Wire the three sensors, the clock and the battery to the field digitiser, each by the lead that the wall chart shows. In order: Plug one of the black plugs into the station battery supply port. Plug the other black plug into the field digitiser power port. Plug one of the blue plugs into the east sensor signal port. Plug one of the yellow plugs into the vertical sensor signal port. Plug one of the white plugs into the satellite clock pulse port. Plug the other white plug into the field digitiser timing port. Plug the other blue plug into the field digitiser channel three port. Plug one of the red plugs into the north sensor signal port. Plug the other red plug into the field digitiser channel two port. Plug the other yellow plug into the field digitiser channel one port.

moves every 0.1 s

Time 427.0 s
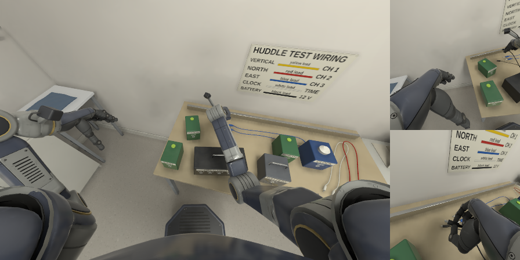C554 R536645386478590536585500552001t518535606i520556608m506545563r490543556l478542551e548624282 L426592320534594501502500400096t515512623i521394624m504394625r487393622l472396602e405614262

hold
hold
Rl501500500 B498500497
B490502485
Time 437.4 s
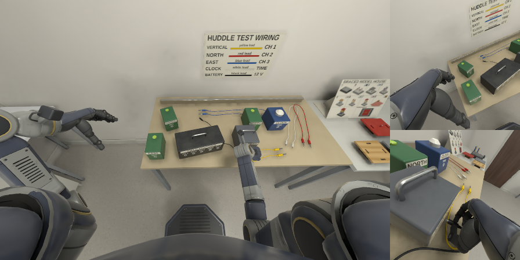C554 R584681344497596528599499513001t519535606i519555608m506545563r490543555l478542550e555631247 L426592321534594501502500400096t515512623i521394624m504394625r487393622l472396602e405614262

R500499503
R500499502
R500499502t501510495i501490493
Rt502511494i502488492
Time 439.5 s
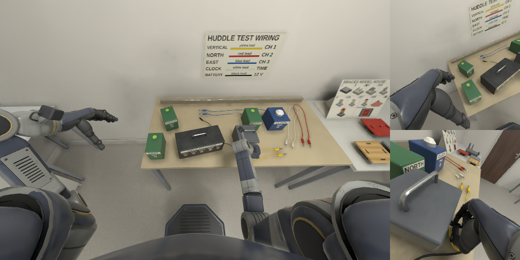C554 R584681347499596528600500504000t515535606i519555608m506545563r490543555l478542550e555631253 L426592321534594501502500400096t515512623i521394624m504394625r487393622l472396602e405614263

R498497507
R499497507
R500497508
R500498508
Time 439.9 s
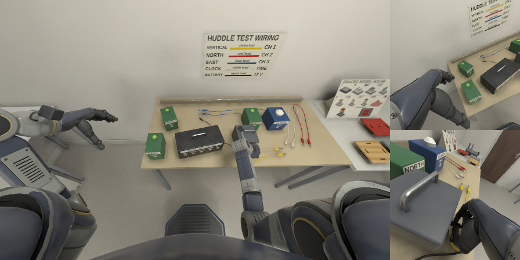C554 R584681348499596528600500504000t514535606i519555608m506545563r490543555l478542550e555631253 L426592321534594501502500400096t515512623i521394624m504394625r487393622l472396602e405614263

R500499508501500500500
R500499508
R500497508
hold
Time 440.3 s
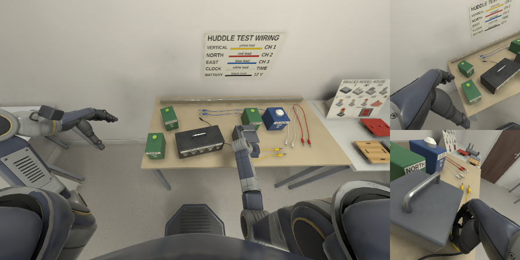C554 R584681348499596528600500503000t514535606i519555608m506545563r490543555l478542550e555631254 L426592321534594501502500400096t515512623i521394624m504394625r487393622l472396602e405614263

hold
R501499501
R501500496
R502501495
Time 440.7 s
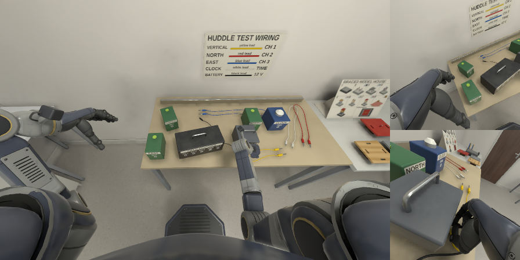C554 R584681347499596529600500504000t516535606i519555608m506545563r490543555l478542550e555631252 L426592321534594501502500400096t515512623i521394624m504394625r487393622l472396602e405614262

hold
hold
R501500498t503514493i503487492
R501500500t501505498i501495498
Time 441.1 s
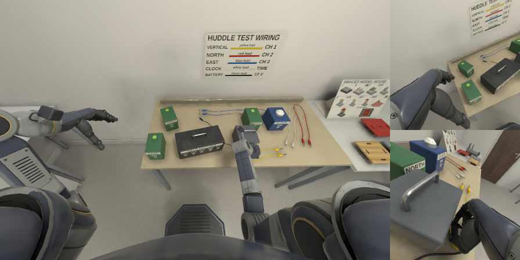C554 R584681347499596529600500504000t517535606i519555608m506545563r490543555l478542550e555631251 L426592320534594501502500400096t515512623i521394624m504394625r487393622l472396602e405614262

R501500500500500500500t500499500i500501500
Rt500498500i500502500
Rt500496501i499503500
Rt500495501i499504500
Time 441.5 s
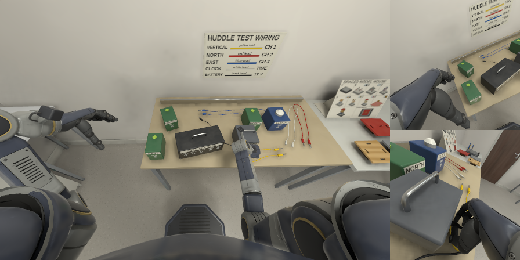C554 R584681347499596529600500504004t516533606i518557608m506545563r490543555l478542550e555631252 L426592321534594501502500400096t515512623i521394624m504394625r487393622l472396602e405614262

R501494499t501494501i499507499m500499505r500498504l500498504
R500487499t501498499i499505499m500498507r500499504l501497504
R500484497t501502499m500498507r500498507l500499504
R500482496501500500500m500500506r500499504l500499502
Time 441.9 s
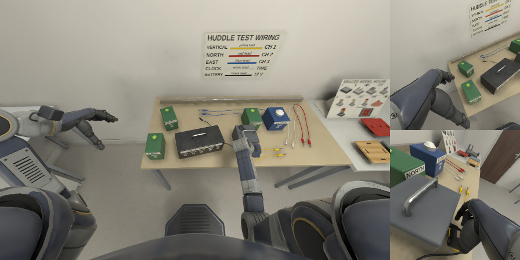C554 R584676347499596529600500504010t517529606i518563608m506543569r490541560l478540554e555631251 L426592321534594501502500400096t515512623i521394624m504394625r487393622l472396602e405614262

R501476492503500500500m500500505r500500502l500500502
R501469489504500500500m500500502r500500502
R501462485505500500500m500500502l501500502
R500457483506500501500r500500502
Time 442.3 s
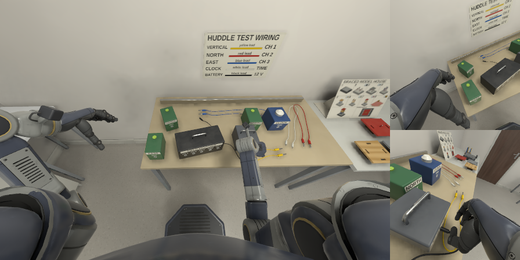C554 R584663342499594535600499504007t517531606i518564608m507543573r490541563l478540556e556631246 L426592321534594501502500400096t515512623i521394624m504394625r487393622l472396602e405614262

R500459484505500501500r500500502l500500502
R501466486504500500500r500500502l500500502
R501476490503500500500
R501484494502500500500
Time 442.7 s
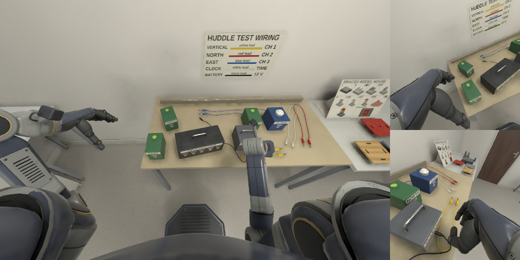C554 R584647337499591541600500504008t517531606i518564608m507543574r490541566l478539559e556631242 L426592321534594501502500400096t515512623i521394624m504394625r487393622l472396602e405614262

R501492497l501500501
R501498498501500500500
hold
hold
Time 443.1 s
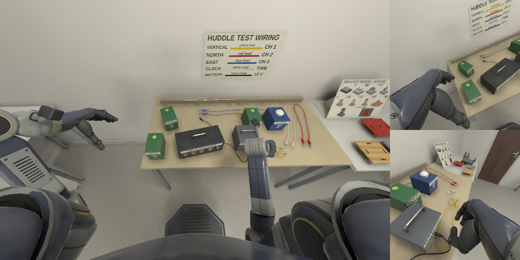C554 R584645336499591542600500504008t517531606i518564608m507543574r490541566l479539559e556631241 L426592321534594501502500400096t515512623i521394624m504394625r487393622l472396602e405614262

R500500499
R499499501500499501500
R496497505501498503500
R493494509503497505500
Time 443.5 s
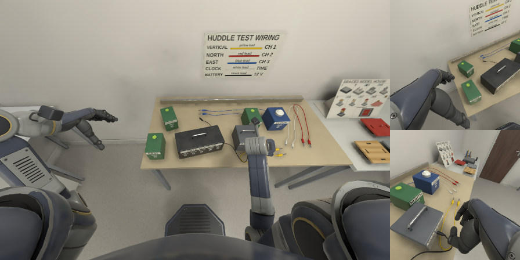C554 R583645338495590543600503506008t517531606i518564608m507543574r490541566l479539559e556631242 L426592321534594501502500400096t515512623i521394624m504394625r487393622l472396602e405614262

R490491512504495506500
R488488515505493507500
R486484519506491508500
R485478522508490509500
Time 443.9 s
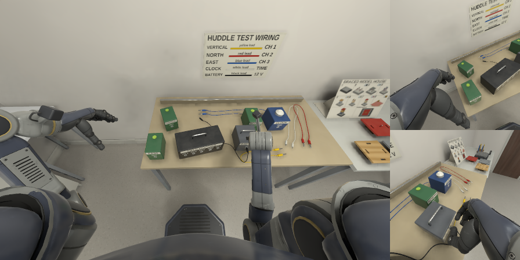C554 R576638346479585549597513518008t517531606i518564608m507543574r490541566l479539559e555631247 L426592321534594501502500400096t515512623i521394624m504394625r487393622l472396602e405614262

R484472523510488509500e504500519
R484466524511486508500e508500520
R485459524513484506500e511499522
R485454521514483505500e513498521
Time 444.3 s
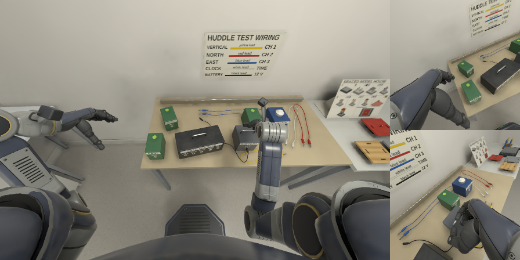C554 R568622358459572556589518542008t517531606i518564608m507543574r490541566l479539559e558631256 L426592321534594501502500400096t515512623i521394624m504394625r487393622l472396602e405614262

R487451517515483503500e516496521
R490450513514482500500e521495520
R494452508513482497500e527493519
R499456502511482494500e532491517
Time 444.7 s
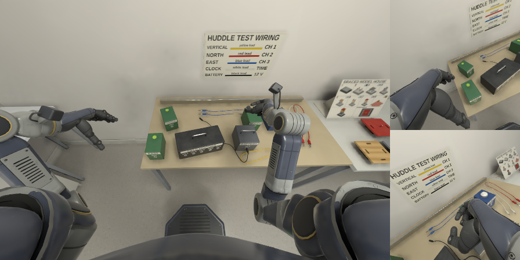C554 R563602363446562557576507565008t517531606i518564608m507543574r490541566l479539559e568629265 L426592321534594501502500400096t515512623i521394624m504394625r487393622l472396602e405614262

R503462497509482491500e536489514
R505468492507482488500e539487509
R505475486505483486500e541484503
R506482482503483485500e542482497
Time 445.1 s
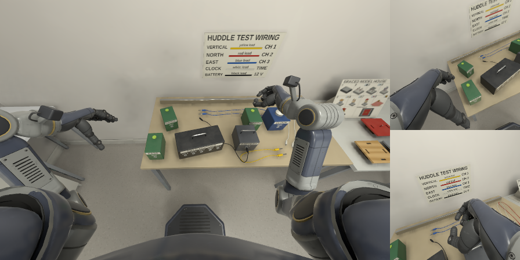C554 R565587358444568547552486584008t517531606i518564608m507543574r490541566l479539559e585623269 L426592320534594501502500400096t515512623i521394624m504394625r487393622l472396602e405614262

R507489479500483485500e541480491
R508496476498484485500e539478486
R509501474496486486500e536478481
R509505473494487487500e534479478
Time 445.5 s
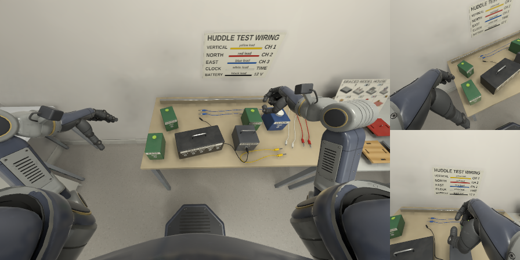C554 R569587348452582531527480594008t517531606i518564608m507543574r490541566l479539559e602614263 L426592321534594501502500400096t515512623i521394624m504394625r487393622l472396602e405614262

R509509472493487488500e529478476
R510511471492488490500e524479474
R509511471492490492500e520480474
R508511473492491494500e517481476
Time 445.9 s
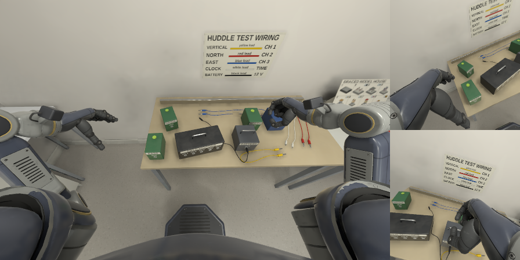C554 R573592335461591514508489599008t517531606i518564608m507543574r490541566l479539559e613604251 L426592321534594501502500400096t515512623i521394624m504394625r487393622l472396602e405614262

R507510475493493495500e513483478
R506508478493494496500e510485481
R505506482494495497500e508487485
R504505486496497498500e505491488
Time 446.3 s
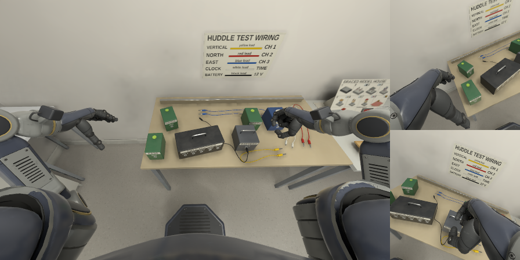C554 R576596325466594502499498600008t517531606i518564608m507543574r490541566l479539559e617598242 L426592321534594501502500400096t515512623i521394624m504394625r487393622l472396602e405614262

R502503491497498499500e504494492
R501501495
hold
hold
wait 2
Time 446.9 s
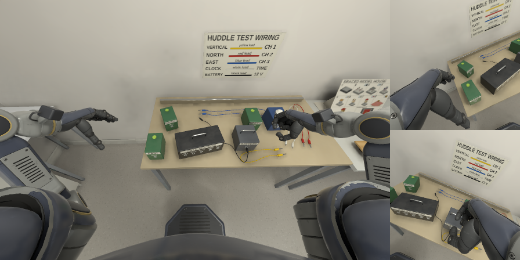C554 R576597324466594499498500600008t517531606i518564608m507543574r490541566l479539559e618596240 L426592321534594501502500400096t515512623i521394624m504394625r487393622l472396602e405614262

hold
R499499499
hold
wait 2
B505505500
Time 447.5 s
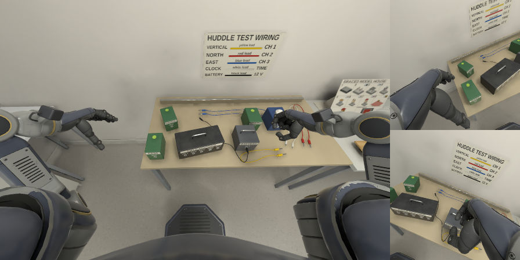C554 R576597324466594499498500600008t517531606i518564608m507543574r490541566l479539559e618596240 L426592321534594501502500400096t515512623i521394624m504394625r487393622l472396602e405614262

B516514500
B527524500
B535532500
B539536500
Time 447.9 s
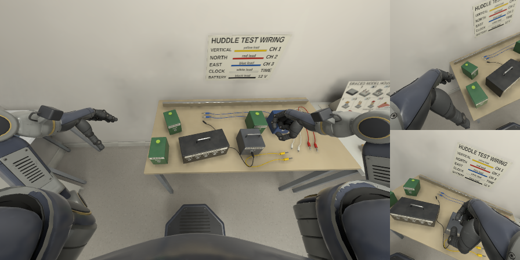C554 R575597324466594500498500600008t517531606i518564608m507543574r490541566l479539559e617596242 L425592321534594501502501400096t515512623i521394624m504394625r487393622l472396602e403614264

B539536500
B535532500
B527524500
B517514500
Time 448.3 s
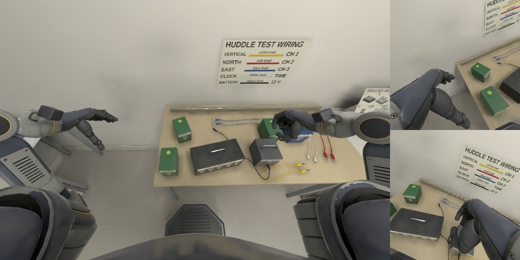C554 R577596323467594499498501600008t517531606i518564608m507543574r490541566l479539559e620596238 L427593320534594500501500400096t515512623i521394624m504394625r487393622l472396602e407614260

hold
hold
hold
hold
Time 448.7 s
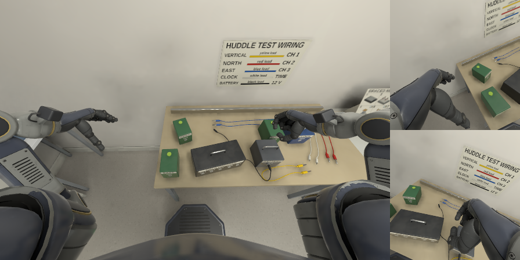C554 R576596323466594500498500600008t517531606i518564608m507543574r490541566l479539559e617596240 L426592320534594501501500400096t515512623i521394624m504394625r487393622l472396602e404614263

hold
hold
hold
hold
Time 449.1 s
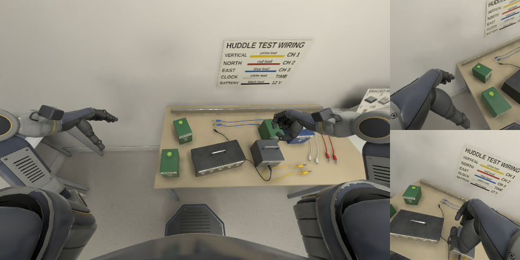C554 R576597324466594499498500600008t517531606i518564608m507543574r490541566l479539559e619596240 L426592321534594500502500400096t515512623i521394624m504394625r487393622l472396602e405614262

hold
hold
R497507504500502500500t500497500i500502500
R493515511500505500500
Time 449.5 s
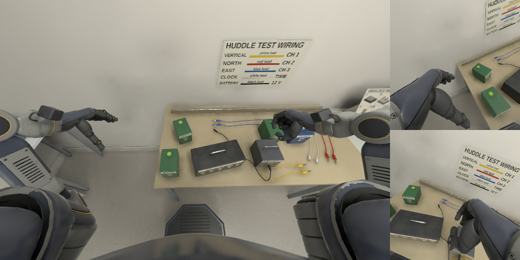C554 R576597324466594500499500600008t517531606i518564608m507543574r490541566l479539559e618597241 L426592321534594501502500400096t515512623i521394624m504394625r487393622l472396602e405614263

R490524518500507501500
R488531522500510501500
R486538527501513501500
R483543530501514501500e481523513
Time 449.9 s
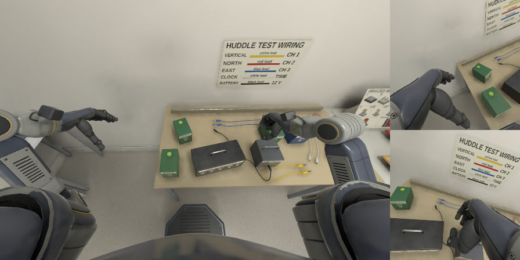C554 R571612335465593505514500599011t517528606i518566608m507544574r490541566l479539559e612605245 L426592321534594501502500400096t515512623i521394624m504394625r487393622l472396602e405614262

R482545531501514501500
R483546532501515501500
R482546533501515501500
R482545533501514501500e473520518
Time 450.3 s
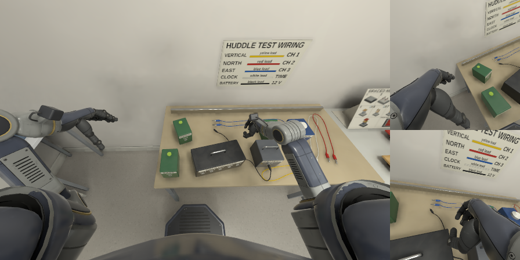C554 R564629348464593512533501595011t517528606i518566608m507544574r490541566l479539559e601616252 L426592321534594501502500400096t515512623i521394624m504394625r487393622l472396602e405614262

R482545533501515501500e473517519
R483546532502515501500e472515520
R483546532502515500500e474512522
R483546532502515501500e478507528
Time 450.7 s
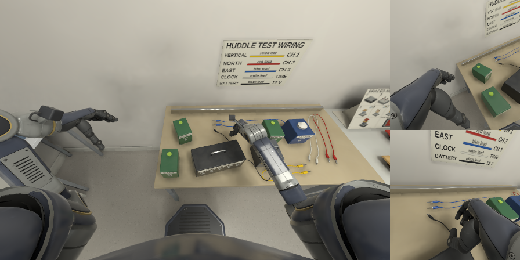C554 R556650363466592520552501585011t517528606i518566608m507544574r490541566l479539560e590622261 L426592321534594501502500400096t515512623i521394624m504394625r487393622l472396602e405614262

R483545533502515501500e481502532
R484544532502515501500e481498536
R486538528502513501500
R489531523502511501500
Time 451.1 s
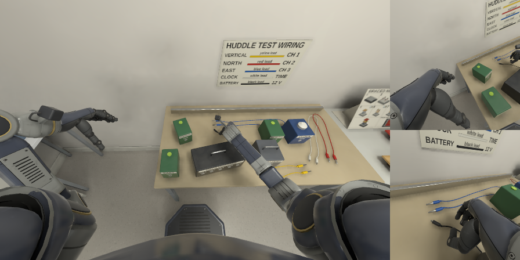C554 R548670378470591528569501572011t517528606i518566608m507544574r490541566l479539560e582621276 L426592320534594501502500400096t515512623i521394624m504394625r487393622l472396602e405614262

R492522517501508500500
R495513511501506500500
R499506505
R501501501
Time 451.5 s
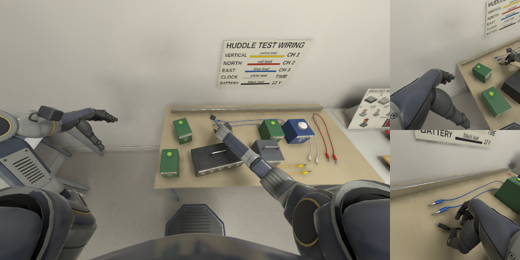C554 R545680385473591532576500564011t517528606i518566608m507544574r490541566l479539560e577620283 L426592320534594501502500400096t515512623i521394624m504394625r487393622l472396602e405614262

hold
hold
hold
hold
R497506503
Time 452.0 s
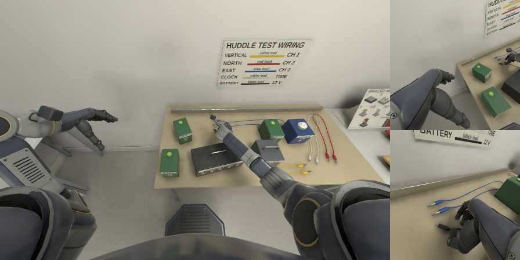C554 R544680385473591533577500564011t517528606i518566608m507544574r490541566l479539560e577620284 L426592320534594501502500400096t515512623i521394624m504394625r487393622l472396602e405614262

R493513508500499500500
R491516510
R491517509500499500500
R494515505
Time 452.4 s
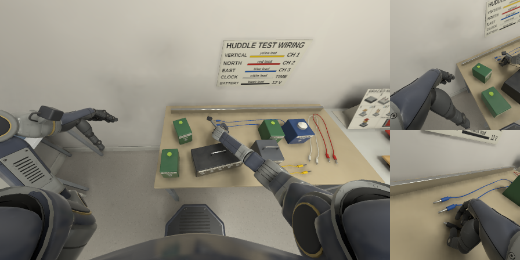C554 R540687390472591532575500566011t517528606i518566608m507544574r490541566l479539560e573617290 L426592320534594501502500400096t515512623i521394624m504394625r487393622l472396602e405614262

R499512500
R501508499
R501506499
hold
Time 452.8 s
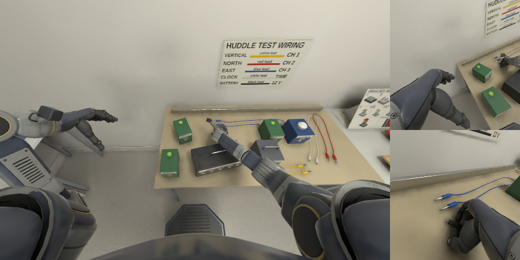C554 R540691390472591532575500566011t517528606i518565608m507544574r490541566l479539559e570617292 L426592320534594501502500400096t515512623i521394624m504394625r487393622l472396602e405614262

Rt500500501
hold
hold
Rt500504501i500496501
R501501498i500495500
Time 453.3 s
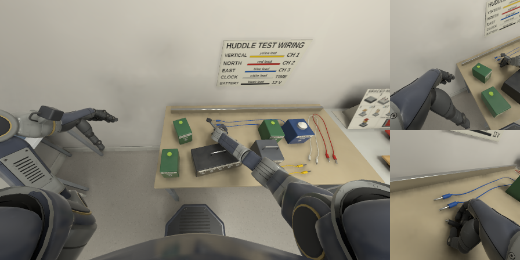C554 R540690390472591532575500566009t518530606i518564608m507544574r490541566l479539560e570617292 L426592321534594501502500400096t515512623i521394624m504394625r487393622l472396602e405614262

Rt500504500
R501501498t500503500i501495500
Ri501495500
hold
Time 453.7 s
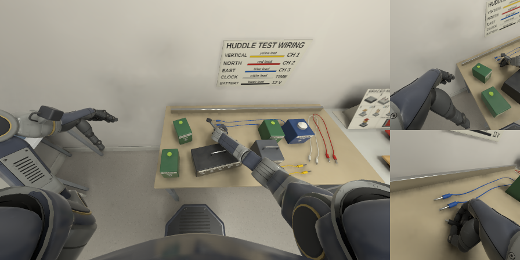C554 R540691390472591532575500566002t518533606i519558608m507544574r490541566l479539560e570617291 L426592320534594501502500400096t515512623i521394624m504394625r487393622l472396602e405614262

Rt499502500
Rt499502499i500497499m500500499
Rt500506497i501493497m500500497r500500497l500500497
Rt501509496i502490495
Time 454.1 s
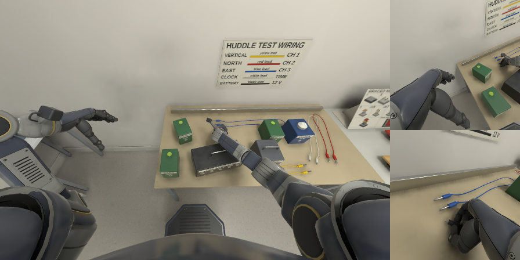C554 R540691390472591532575500566000t518535606i519556608m507544572r490541564l479539558e570617291 L426592320534594501502500400096t515512623i521394624m504394625r487393622l472396602e405614262

Rt501509496m500500497r500500497
R500500499i501491495m500500497r500500497l501500498
R500497499m500500497l501501498
R500494499m500500497r500500497l501501498
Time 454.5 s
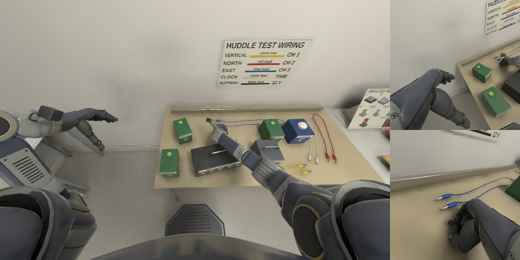C554 R540690390473591532575500566000t518535606i519556607m507544569r490541561l479540555e570617291 L426592320534594501502500400096t515512623i521394624m504394625r487393622l472396602e405614262

R501492499t500506497i501493497m500500497r500500497l500500498e505498501
R501491499t500504498i501496498m500500497l500500498
R501486499m500500497r500501497l500500498
R501483499
